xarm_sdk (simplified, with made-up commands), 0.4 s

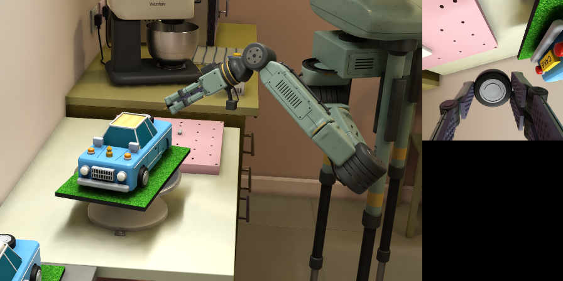R 644 13 1056, 72 -40 -57, 58 79 18, 45. Base. Camera 1088 1668 1662, -29 -88 -38, -96 29 5
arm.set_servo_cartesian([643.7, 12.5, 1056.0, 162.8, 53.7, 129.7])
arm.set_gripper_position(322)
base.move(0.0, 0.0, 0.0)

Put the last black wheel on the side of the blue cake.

arm.set_servo_cartesian([627.5, 113.6, 1054.4, 147.3, 66.5, 114.7])
arm.set_gripper_position(258)
